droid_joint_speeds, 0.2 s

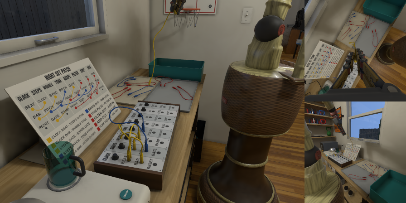R joints -27 -16 40 80 -27 75 -65, 524 120 1315, 25 -37 -90, -96 -19 -18, 8. Torso joints 286. Base. Camera 687 1012 1318, -7 -90 -42, -100 8 0

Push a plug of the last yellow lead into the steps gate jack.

[-0.41, 0.17, -0.07, -0.05, -0.17, 0.03, -0.69, 1.00, 0.000, 0.000, 0.000, 0.00]
